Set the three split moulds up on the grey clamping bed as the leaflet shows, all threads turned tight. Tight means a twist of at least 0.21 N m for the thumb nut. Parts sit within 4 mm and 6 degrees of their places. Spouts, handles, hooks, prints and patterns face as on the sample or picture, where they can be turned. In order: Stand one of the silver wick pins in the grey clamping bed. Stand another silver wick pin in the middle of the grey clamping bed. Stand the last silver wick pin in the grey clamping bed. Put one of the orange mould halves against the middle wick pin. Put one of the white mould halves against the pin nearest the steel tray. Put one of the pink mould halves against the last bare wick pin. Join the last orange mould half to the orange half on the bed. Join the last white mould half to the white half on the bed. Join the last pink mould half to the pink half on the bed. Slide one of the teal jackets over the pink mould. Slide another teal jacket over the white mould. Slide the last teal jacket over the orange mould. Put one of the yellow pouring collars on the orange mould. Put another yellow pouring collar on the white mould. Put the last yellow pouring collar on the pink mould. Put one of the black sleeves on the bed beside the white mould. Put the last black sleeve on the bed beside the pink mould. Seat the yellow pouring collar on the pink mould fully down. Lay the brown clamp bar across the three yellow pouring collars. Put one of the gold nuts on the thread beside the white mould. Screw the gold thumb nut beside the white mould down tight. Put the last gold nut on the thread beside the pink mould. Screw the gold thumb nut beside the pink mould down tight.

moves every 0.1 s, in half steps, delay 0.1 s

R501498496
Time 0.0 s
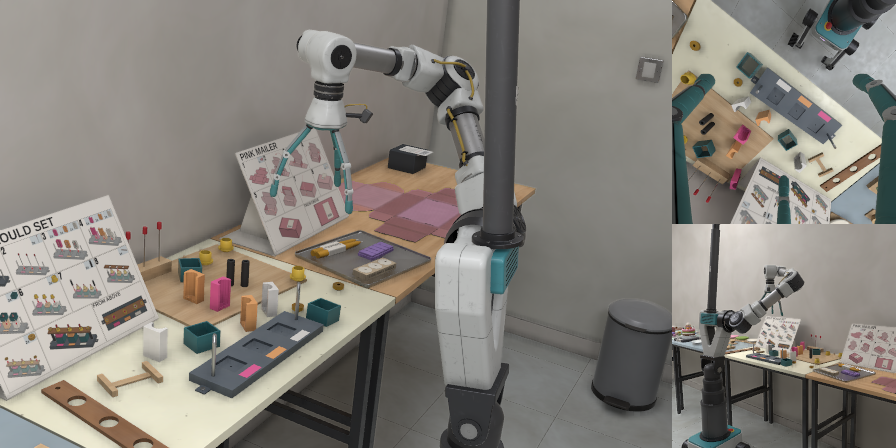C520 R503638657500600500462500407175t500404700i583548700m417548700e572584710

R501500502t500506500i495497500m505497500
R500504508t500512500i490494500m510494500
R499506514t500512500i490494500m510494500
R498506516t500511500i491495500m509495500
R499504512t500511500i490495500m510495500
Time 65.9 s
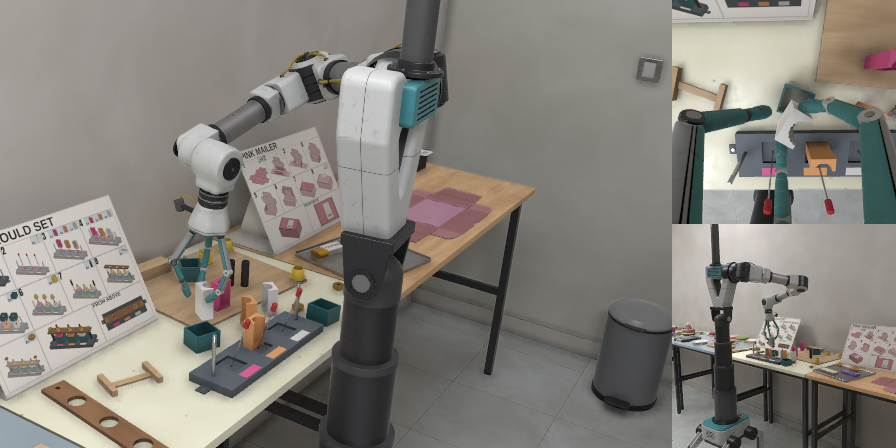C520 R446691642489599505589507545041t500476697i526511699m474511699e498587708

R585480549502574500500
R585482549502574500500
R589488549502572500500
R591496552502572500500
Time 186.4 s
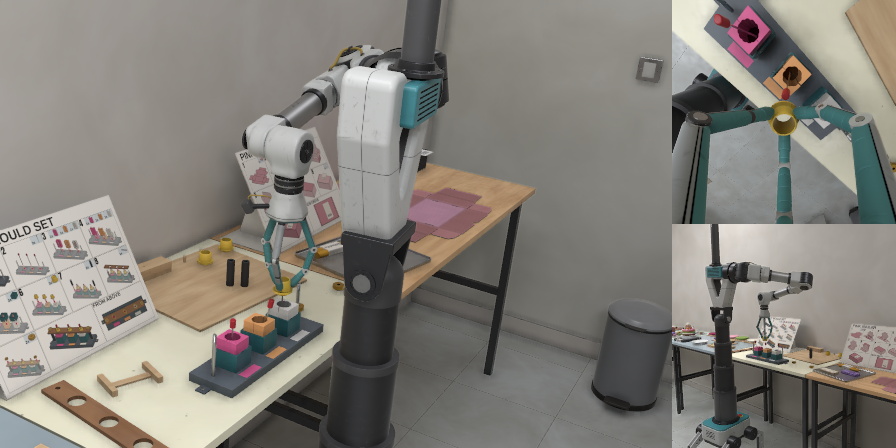C520 R487683642500600500525499597025t500481698i516509699m484510698e522583718

R492498535501500502500
R495498523
R495498511
hold
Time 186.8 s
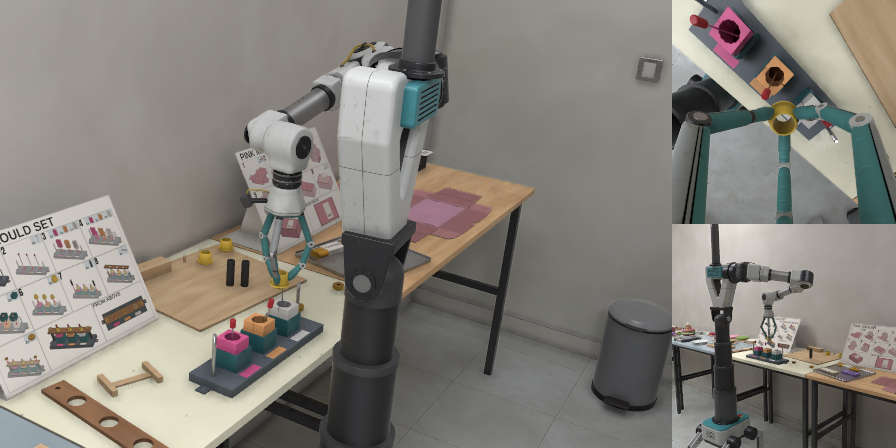C520 R486682649499600501525500597025t500481698i516509699m484510698e529580719

hold
hold
R484498498
R466498498
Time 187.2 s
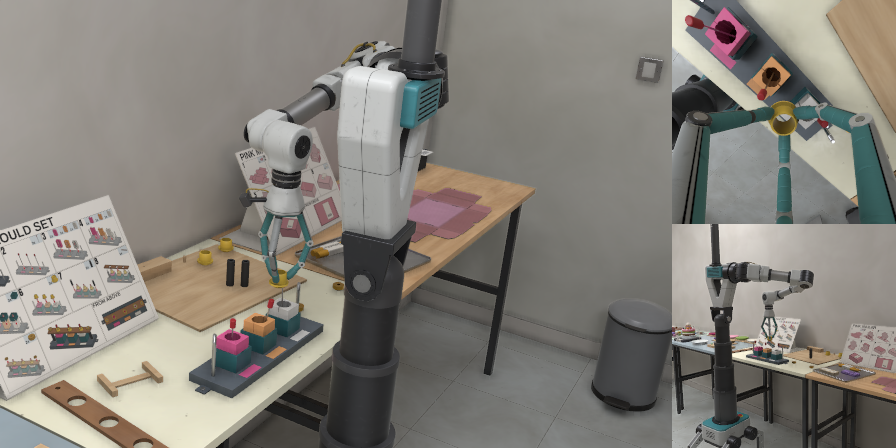C520 R485682649499600501525499597025t500481698i516509699m484510698e529580720

R447498500
R440498501m524485490e466494494
R438498502e466492494
R438498502500500502500
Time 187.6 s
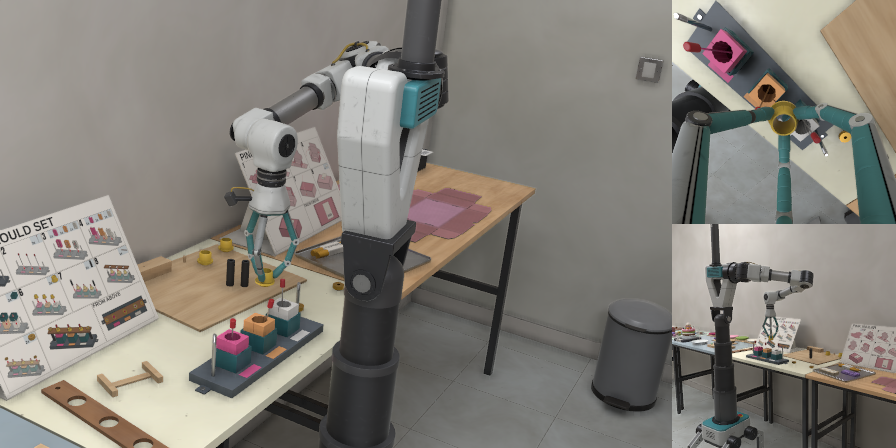C520 R476682650499600501525499597025t500481698i516509699m483510698e523580719

R436498502
R438498500
R444498501
R453498499m525487489
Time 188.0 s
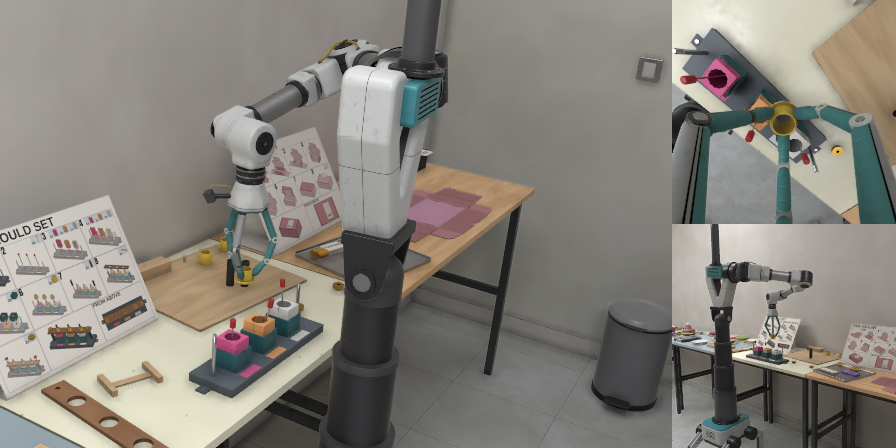C520 R465682650499600501525500597025t500481698i516509698m483509698e517580717

R469498499
hold
hold
hold
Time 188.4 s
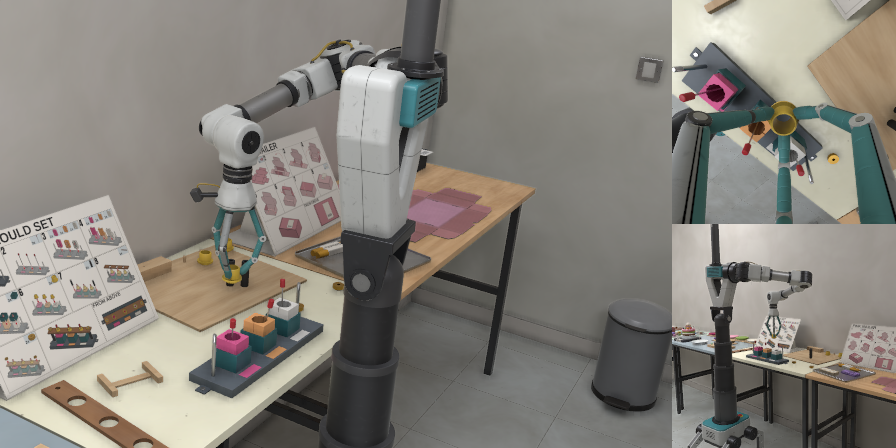C520 R460682651499600501525500597025t500481698i516509698m484510698e513580715

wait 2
R517498490
R531500482
R547500476
R551502473
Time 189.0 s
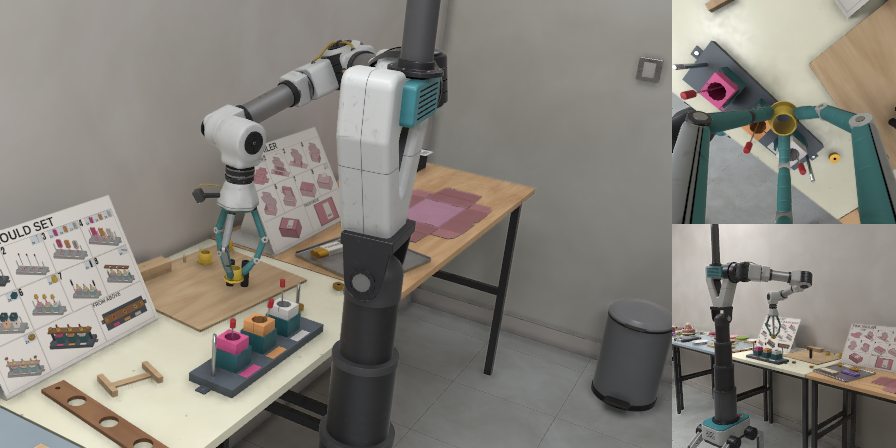C520 R462683650499600501525500597025t500481698i516509698m484510698e513580716

R552502471
R551502473e517500506
R551502473
R551500473
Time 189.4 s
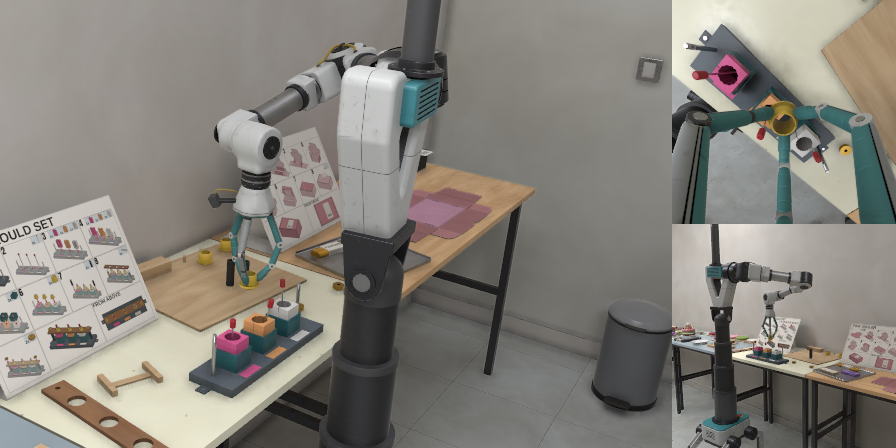C520 R471683646498600501525500597025t500481698i516509698m484510698e515582716

R551502473
R549504474500500500500
R537514480
R522524487
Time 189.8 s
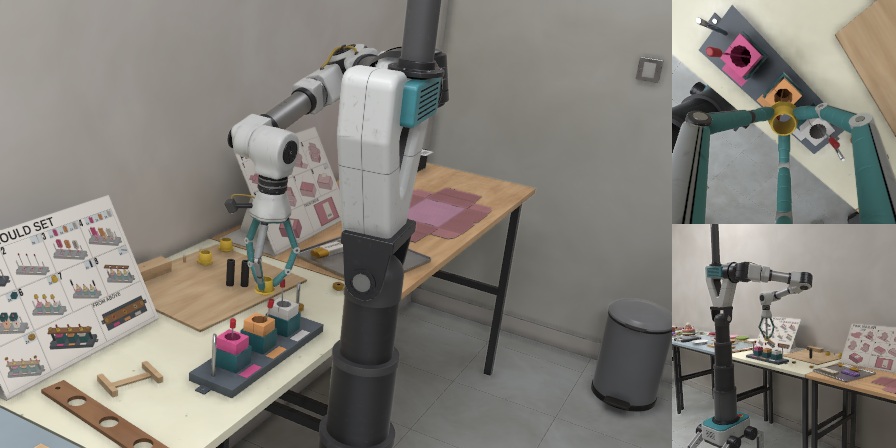C520 R479684642498600501525500597025t500481698i516509698m484510698e517583716

R501536494
R488542499
R479546503
R475546502
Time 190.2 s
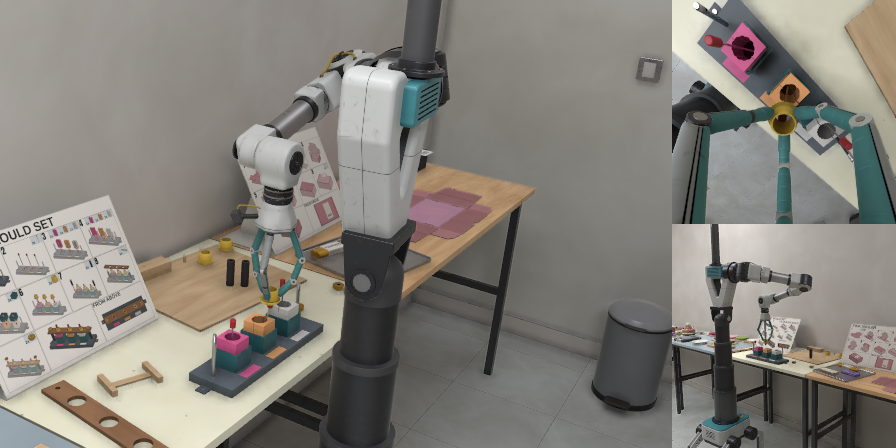C520 R481689641498600501525500597025t500481698i516509698m484510698e516586716

R479544501500500502500e491514494
R484538500t500515496i474486489m525486490
R492534498
R497526497
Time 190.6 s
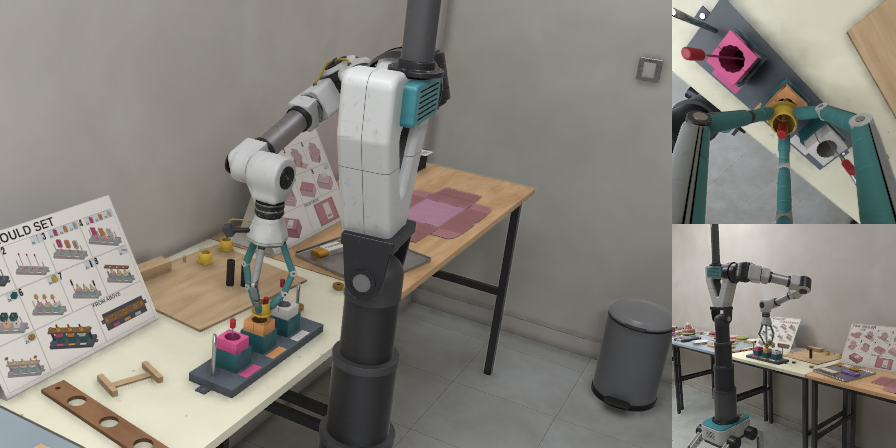C520 R477697641498600500525500597025t500481698i516509698m484510698e513589714

R500516498
R500506498
hold
hold
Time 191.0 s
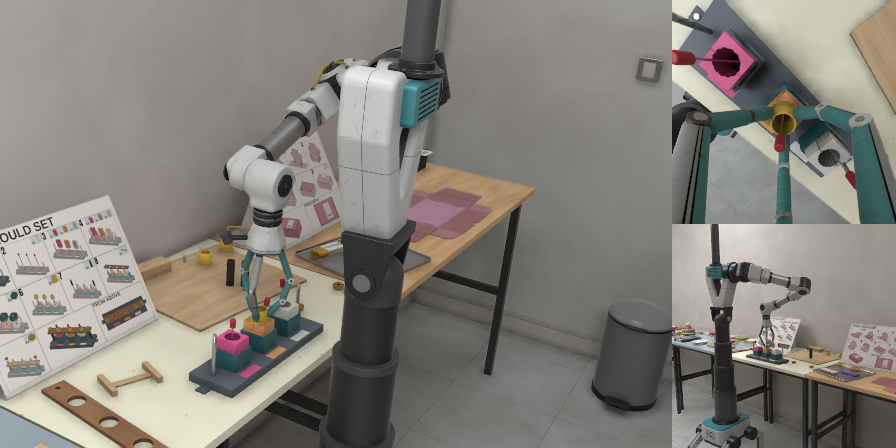C520 R476701641498600500525500597025t500480698i516509698m483509698e513591714

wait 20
R502500499t500509498i486492495m514493496
R502496499t500501500i499499500m501499500
R502484499t500499500i501500500m499500500
R500470498t500499500i501501500m499501500
R497456503t500498500i501501500m499501500
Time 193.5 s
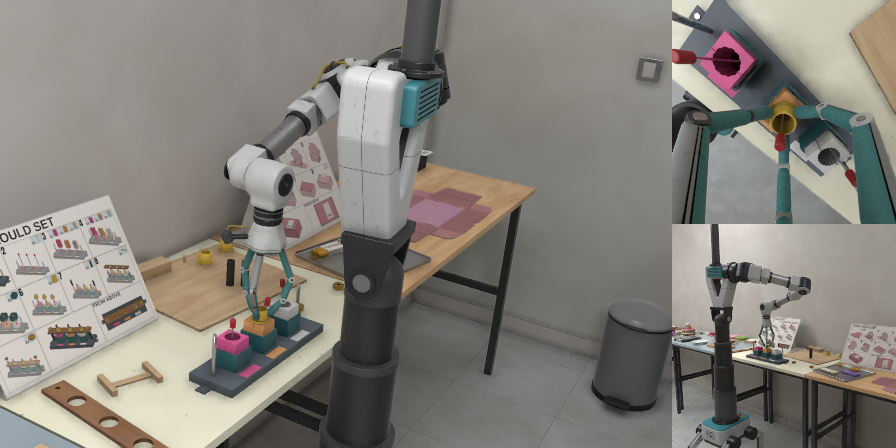C520 R477700641498600500525500597029t500479699i517510699m482510699e513591714

R495452513502500500500t500498500i502501500m498501500
R485458540t500497500i502501500m498501500
R474468570i504502500m497501500
R461484596502500500500t500498500m498502500
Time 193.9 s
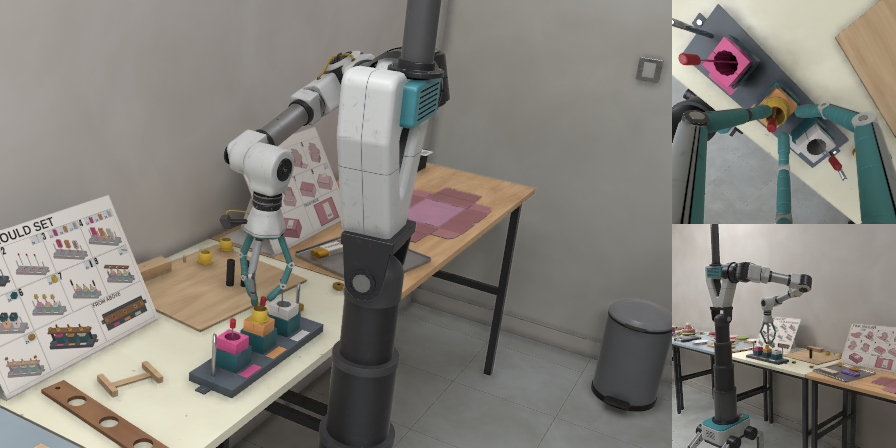C520 R475693646497600501525500597034t500476699i519511699m480511699e516586715

R455496613504500501500t500498500i503502500m498502500
R452508620e552476514
R451512624506500501500t500499501e541482509
R451516624505500503500m499500501e533484508
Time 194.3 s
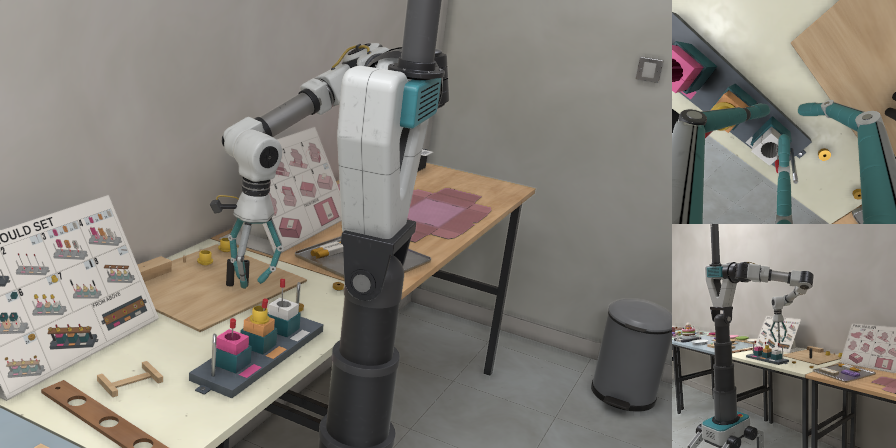C520 R467692665497600502525498597040t500473699i523513699m477513699e525582719

R453516623505500503500
R451516622505502503500
R451516622505502503500
R452516620505500503500
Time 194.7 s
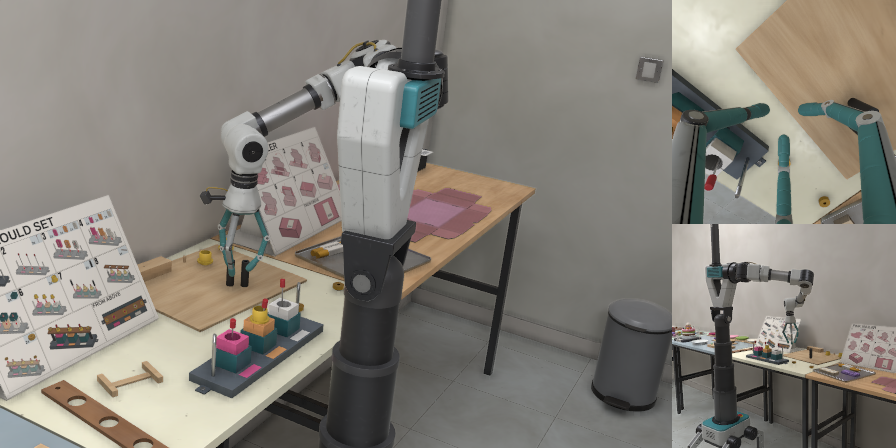C520 R458695687496600505525496597041t500473700i523513699m476513700e529579720

R452516620505500503500
R451516622505500503500
R451516622505500503500
R451516622505500503500
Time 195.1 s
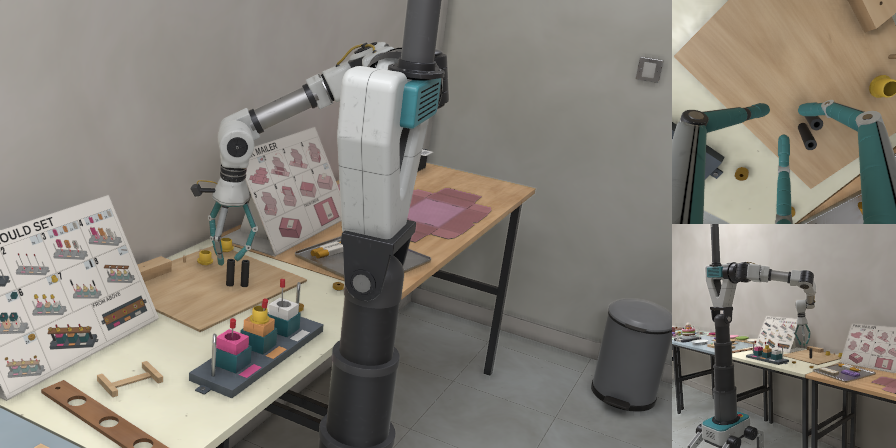C520 R449699709495600507526494596041t500473700i523513699m476513700e529581719

R451516622505500503500
R451518622505500503500
R454520621506500501500
R455522615506500501500
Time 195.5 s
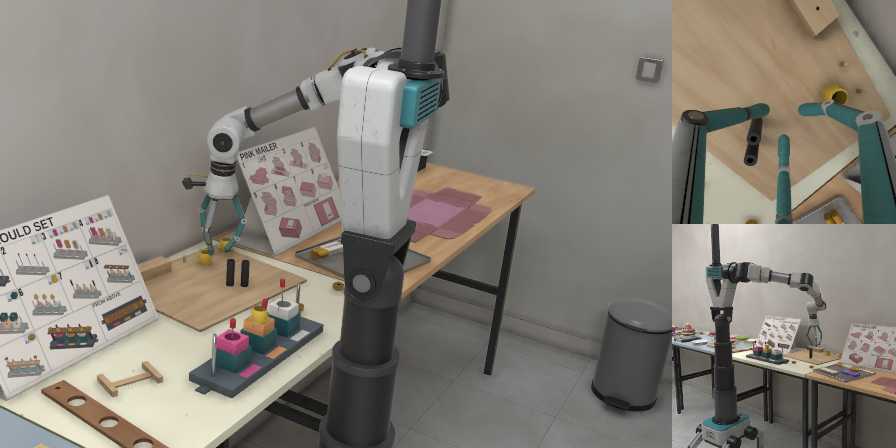C520 R440702730494599509526493596041t500473700i523513699m476513700e523584718

R460524604505500503500
R469526579
R482524551
R492516525
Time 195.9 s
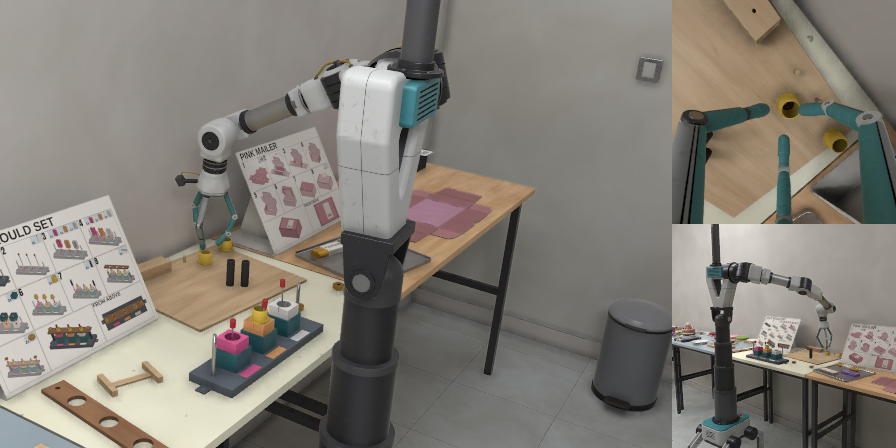C520 R433707748493599511526491596041t500473700i523513699m477513700e514591714

hold
hold
R501496496502500500500
R501496496
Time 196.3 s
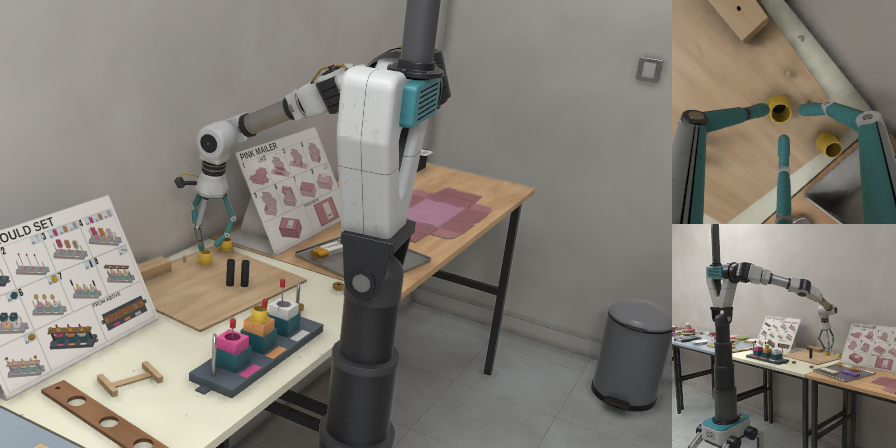C520 R433709750493599512526491596041t500473700i523513699m477513700e511593713

R501498496t500498500i502501501m498501500
R499508494
R501520494
R501530494502500499500
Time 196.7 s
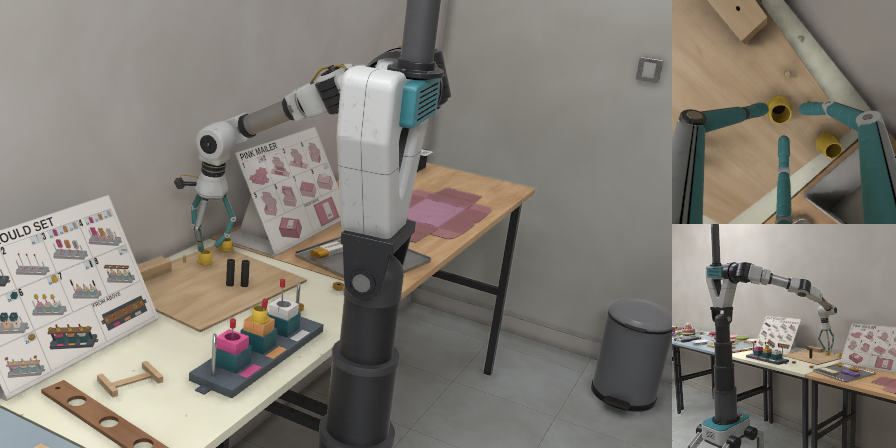C520 R432710750493599512526490596044t500471700i524514700m475514700e511593712

R501534496
R501530496
R501522496
R501510496
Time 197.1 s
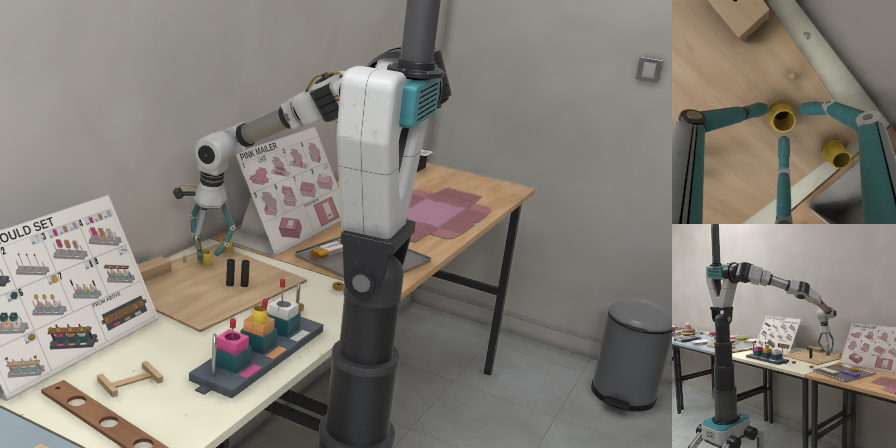C520 R432716750493599513526489596045t500471700i525514700m475514700e509597710

hold
hold
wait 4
R503494495
hold
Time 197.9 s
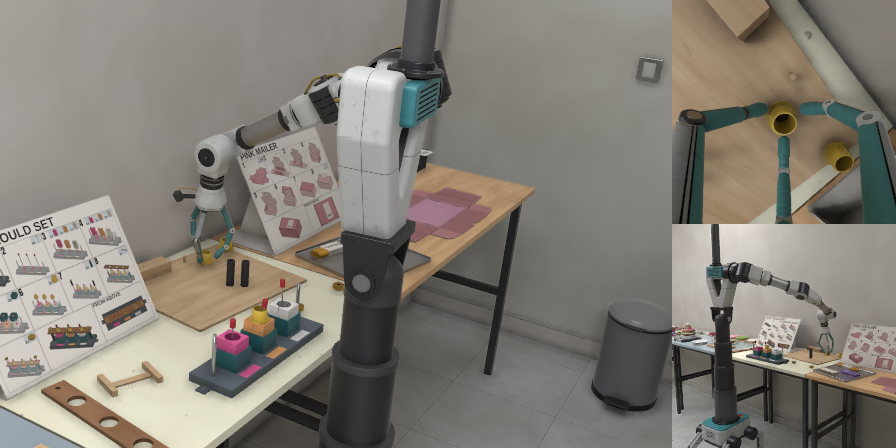C520 R432717750493599513526489596045t500471700i525514700m475514700e508598709

hold
hold
Rt500504500i497498500m503498500
R503498497t500506500i495497500m508495500
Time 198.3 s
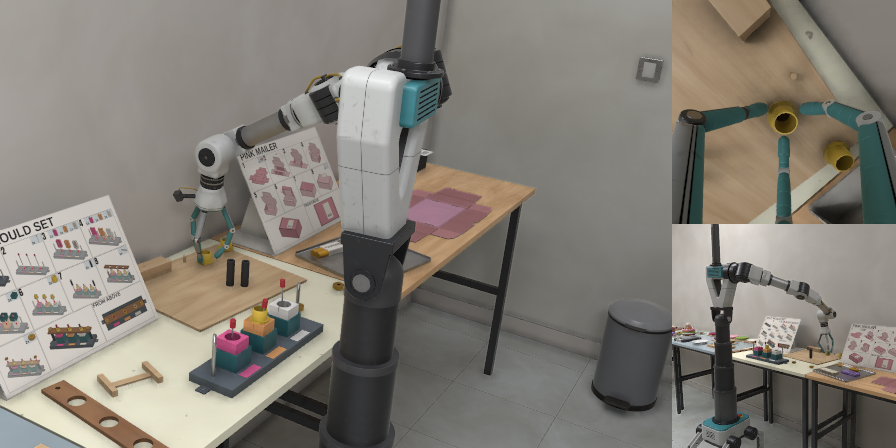C520 R432717750493599513526489596045t500471700i525514700m475514700e508598710

Rt500506500i495497500m505497500
Rt500506500i495497500m505497500
R501496496t500502499i497499499m503499499
Rt500507498i491495497m510494497
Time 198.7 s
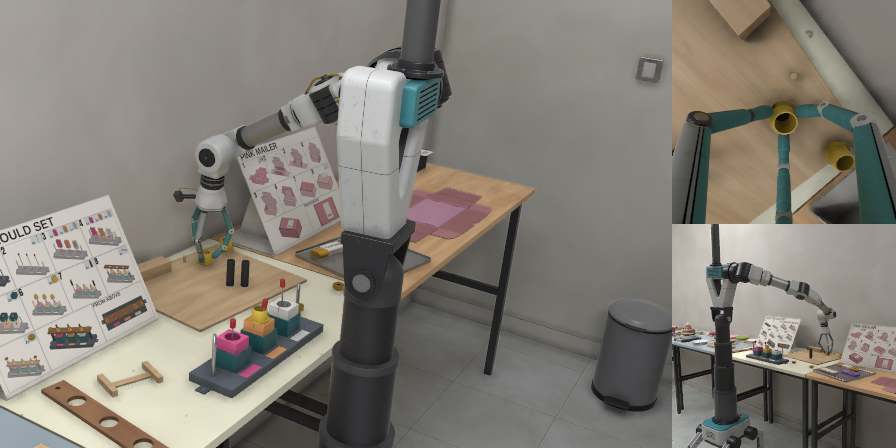C520 R433717750493599513526489596030t500479700i519511700m481511700e508598710

Rt500514495i482489493m519489493
R501492496t500522493i474485489m527485489
R503474495
R506452491t500520493e513468515
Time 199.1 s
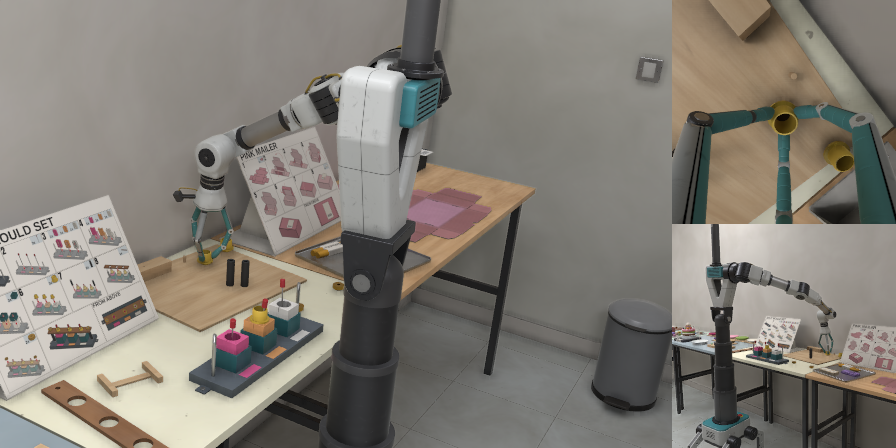C520 R432717750493599513526489596025t500482699i517510699m484510699e508598710

R516428475500498500500i474485489m525484489
R529414453500494500500t500518494
R548414427498490500500
R563422406498486500500
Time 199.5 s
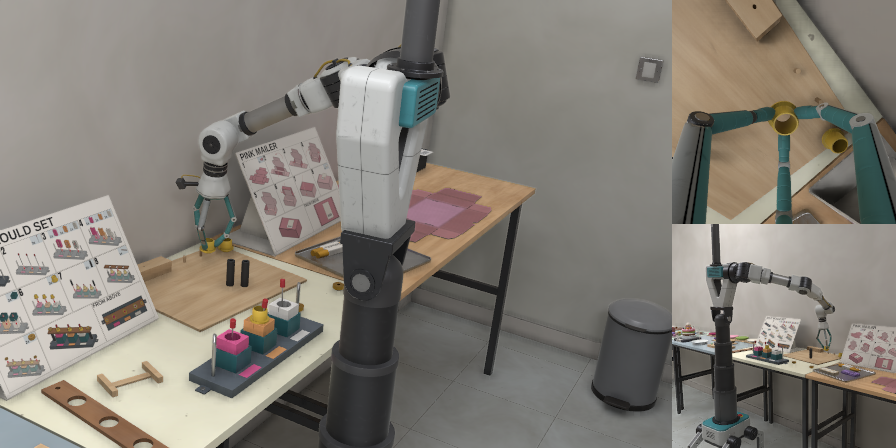C520 R435706745493599513524489596025t500482698i517510699m483510699e514590714

R572434392498484500500
R574446384498480500500
R575454380499478498500
R575458380499476498500
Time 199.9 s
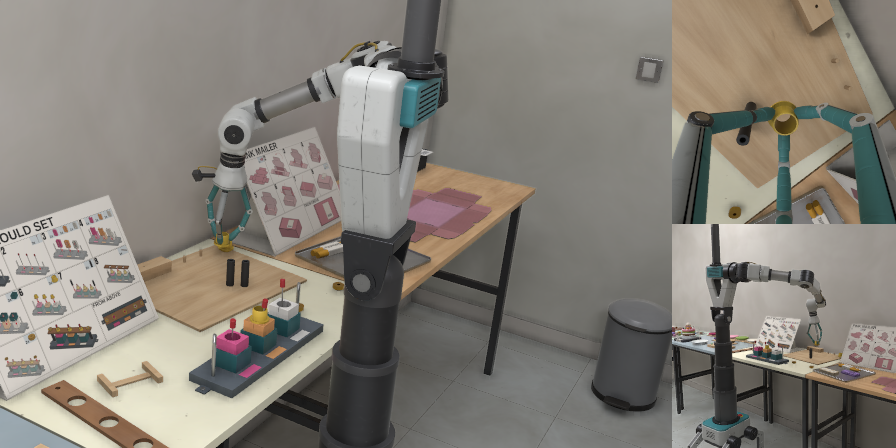C520 R447695728491599512514489598025t500482698i517510699m483510699e530580720

R575458380499476498500
R577460380498476500500
R577460380498476500500i475484490m526485489
R577460382498476500500e556484499
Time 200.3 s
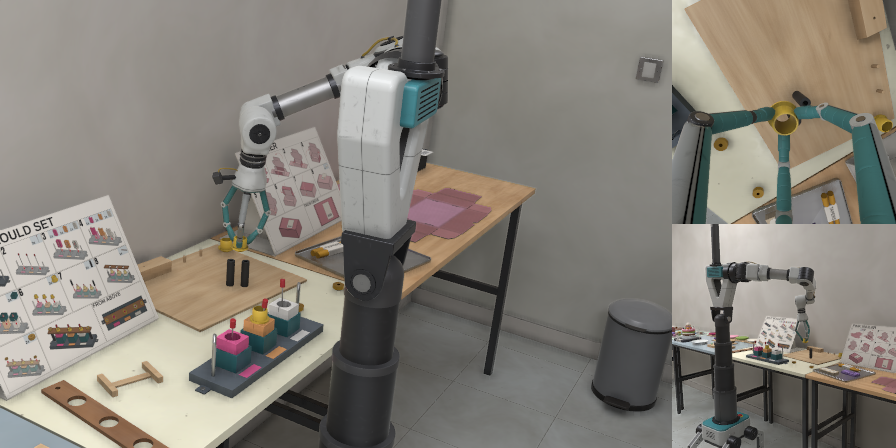C520 R460688707489599511500489599025t500482698i517510699m483510699e543576721

R575460382499476498500
R575462382499478498500
R575464380499478498500
R577468382498480500500
